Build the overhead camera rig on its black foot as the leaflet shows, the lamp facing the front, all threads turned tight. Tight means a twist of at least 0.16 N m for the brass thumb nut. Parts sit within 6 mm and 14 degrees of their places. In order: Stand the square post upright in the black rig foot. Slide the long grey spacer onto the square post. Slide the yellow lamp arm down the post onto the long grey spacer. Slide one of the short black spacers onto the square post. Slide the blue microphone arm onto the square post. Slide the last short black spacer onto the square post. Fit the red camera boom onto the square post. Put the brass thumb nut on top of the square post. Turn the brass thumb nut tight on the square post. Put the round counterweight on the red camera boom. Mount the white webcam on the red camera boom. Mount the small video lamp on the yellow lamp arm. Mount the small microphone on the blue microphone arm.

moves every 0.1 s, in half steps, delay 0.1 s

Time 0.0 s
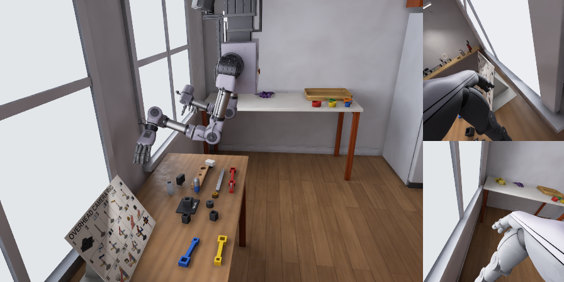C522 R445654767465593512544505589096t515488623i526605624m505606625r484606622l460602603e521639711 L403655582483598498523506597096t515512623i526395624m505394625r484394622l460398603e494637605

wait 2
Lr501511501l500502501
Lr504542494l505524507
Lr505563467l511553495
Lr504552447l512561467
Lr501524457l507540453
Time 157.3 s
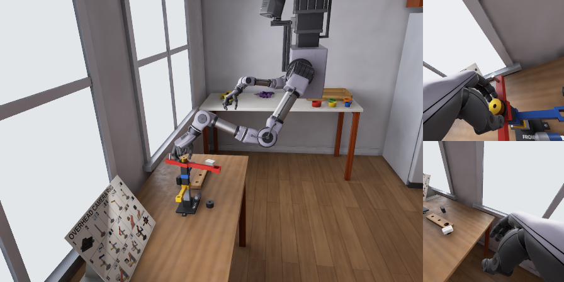C522 R527650764499588453400500503048t515516624i523578626m505579625r489540566l473538559e633614783 L456653570500600501595500532038t515479624i523427625m505427625r489460565l473462558e556635578

L499502502499382497500
L499500502499382497500
L499500502499382497500i500501500m500501500
L499498502497382496500t500496500i500504500m500504500
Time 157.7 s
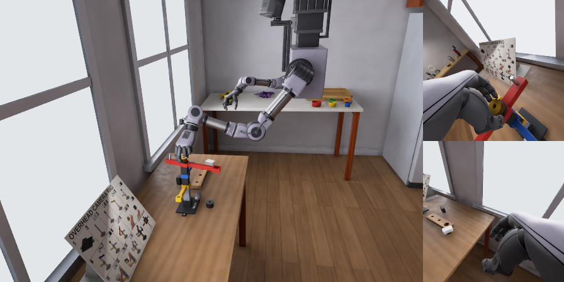C522 R527650764499588453400500503048t515516624i523578626m505579625r489540566l473538559e633614783 L456654570499600502540499591038t515479624i523427625m505427625r489460566l473462559e545630596

L501498503497388496500t500492500i499508500m500508500
L501498503499410497500t500490500i499510500m500510500
L502500501499442497500t500498500i500502500m500501500
L503500499499472497500t501495499i500500499m500500499r500500499l500500499
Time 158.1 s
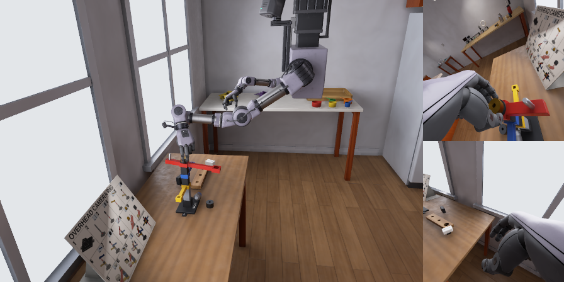C522 R526650764499588453400500503048t515516624i523578626m505579625r489540566l473538559e633614783 L456654570499600501466499594026t515474624i522433625m505433625r489460566l473462559e529612603

Lt502485495i500503498m500504497r500500497l500500497
Lt502484495i500505498m500507497
Lt502484496i499509498m500510497r500500497
Lr500500497l500500498
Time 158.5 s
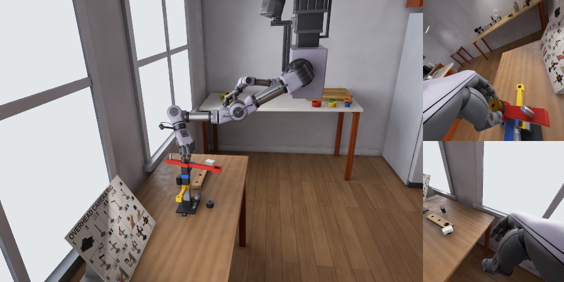C522 R526650764499588453400500503048t515516624i523578626m505579625r489540566l473538559e633614783 L456654570500600500455500589024t515471623i522433625m505432625r489460564l473462557e526607604

L499500502500508500500t501486496l500500498
L499500502500530500500t501485495r500500497l500500498
L500500500502558501500r500499497l500499498
L501500498502588501500
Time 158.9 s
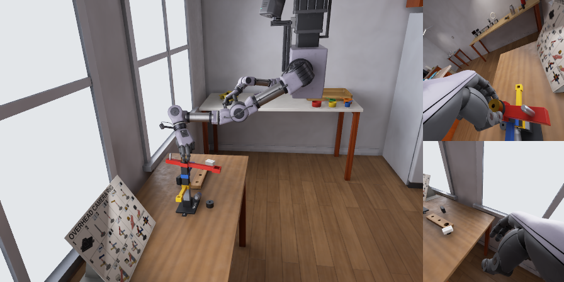C522 R526650764499588453400500503048t515516624i523578626m505579625r489540566l473538559e633614783 L456654571500600500463500593023t515472624i522434625m505434625r489460560l473462555e527610604

L501500498500606500500t501483495r500499498l500499498
L500500500499616502500r500499498l500499498
L500500500499618502500t501480494i499509498m500510496
L501500498500618500500t501478493i499510497m500511496r500499499
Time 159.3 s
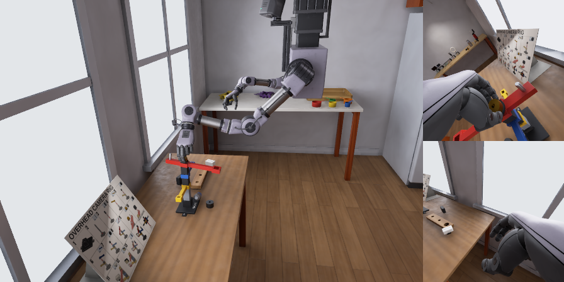C522 R526650764499588453400500503048t515516624i523578626m505579625r489540566l473538559e633614783 L456654571500600501531499595023t515472624i522435625m505434625r488458557l473461552e542628598

L501500498500616500500t502476492i499511497m500512495l500499499
L499500497502618501500
L501500498502618501500
L500500500503620499500
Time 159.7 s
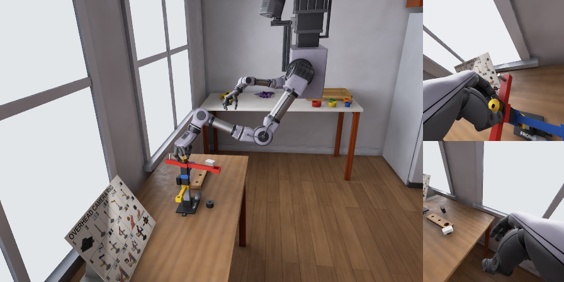C522 R527650764499588453400500503048t515516624i523578626m505579625r489540566l473538559e633614783 L456654570500600499591500542022t515471624i522435625m505434625r488457556l472460551e554635582

L498500499503618499500
L499500497503618499500
L499500497503618499500
L499500497503618499500
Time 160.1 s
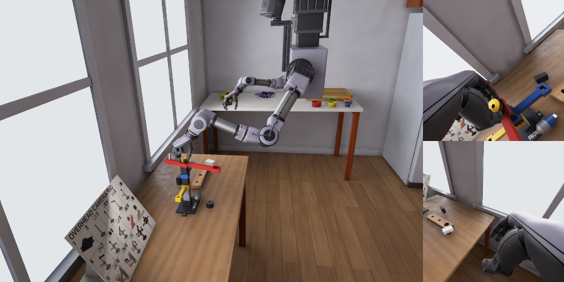C522 R526650764499588453400500503048t515516624i523578626m505579625r489540566l473538559e633614783 L456654571501600498592499460022t516472624i522435625m505434624r488457556l472460551e555627564

L498498499504606500500t500486496i500506499m500507498
L500498500504578500500t500497500i500501500m500501500
L499498502503540499500t500501500i500499500m500499500
L500500500501492498500
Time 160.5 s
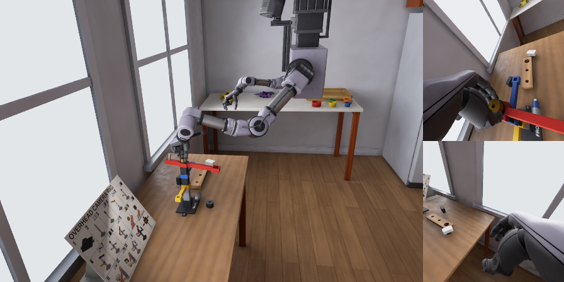C522 R526650764499588453400500503048t515516624i523578626m505579625r489540566l473538559e633614783 L456654570499600499543500410024t516472624i522434625m505433625r488457556l472460551e541615566

L500500500499448497500t500500499i500499500m500499500
L503502499501412498500t500500499i500499500m500499500
L500500500502394501500t500503500i500496500m500496500
L500500500500384500500t500505500i501494500m500495500r500501504l500502503
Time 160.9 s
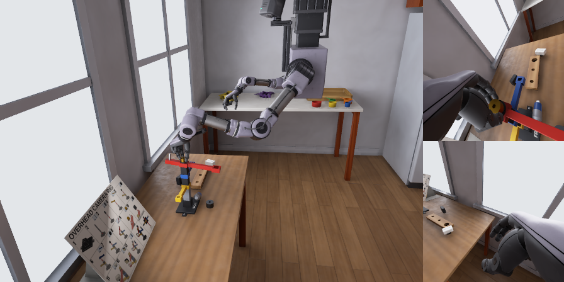C522 R526650764499588453400500503048t515516624i523578626m505579625r489540566l473538559e633614783 L456654570501600499566499425028t516475624i522432625m505432625r488457556l472460551e548620563

L499500502500382500500m500496500r500502506l501502505
L498500504499380502500i500498500r500503507l501502506
L499500502499384502500r500501505l500501505
L500502500500384500500r500500504l500500504
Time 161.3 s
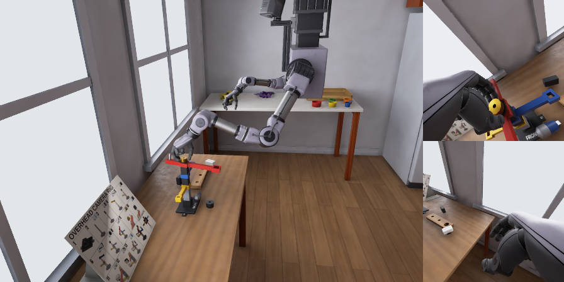C522 R527650764499588453400500503048t515516624i523578626m505579625r489540566l473538559e633614783 L456654570501600500600499498037t515479624i523427625m505427625r489460562l473462555e557632570

L500502500498380499500l500500502
L499502502496382498500l500500501
L499500502499384497500
L499500502499382497500
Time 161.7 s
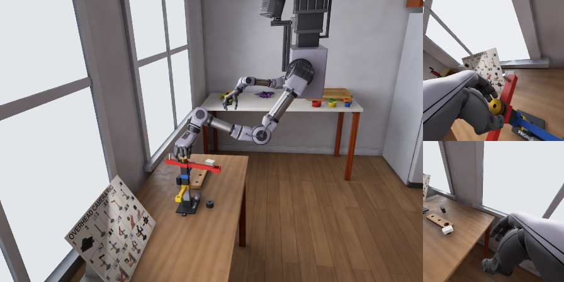C522 R527650764499588453400500503048t515516624i523578626m505579625r489540566l473538559e633614783 L456654570499600501570500572038t515480624i523427625m505427625r489460565l473462559e550634590

L499500502499382497500t500498500i500502500m500502500
L499500502497382496500t500495500i499506500m500506500
L499498502497392496500t500492500i499509500m500509500
L502496501499420497500t499490500i499510500m500510500
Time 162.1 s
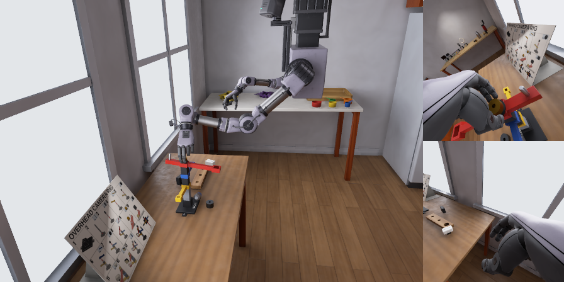C522 R527650764499588453400500503048t515516624i523578626m505579625r489540566l473538559e633614783 L456654570499600501494499600034t516478624i523429625m505429625r489460566l473462559e535621602

L504500502501462498500t500491500i500505500m500501500
L502502501501508498500t501495499i500502499m500502499
L499502502500550500500t503485495i500506497m500507496r500500497l500500498
L502502501500586500500t503476491i499512495m500513494
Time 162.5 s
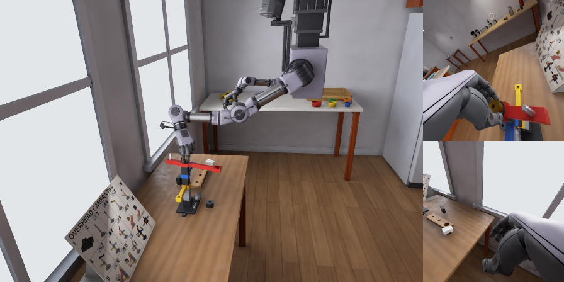C522 R526650764499588453400500503048t515516624i523578626m505579625r489540566l473538559e633614783 L456654570500600500463499593025t515473625i522435626m505433626r489460566l473462559e528611604

L503502499500608500500r500500497l500500497
L503500499500616500500t501476492i499514496m500514495r500500497
L501500498500618500500l500500498
L501500498500620500500r500500497l500500498
